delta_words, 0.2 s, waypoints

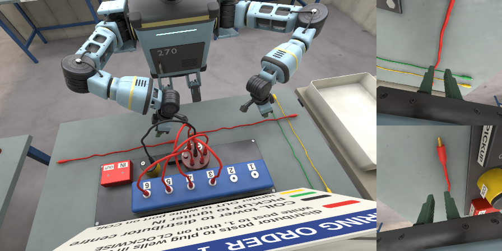R -169 689 407, -40 92 -8, 16 -1 -99, 22. L 334 689 501, 41 91 7, -17 0 99, 22. Base. Camera 765, -4 84 54, 100 4 0

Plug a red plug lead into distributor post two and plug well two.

R right 1 tipaway 0 L right 1 down 1 tipaway 0 B500514500
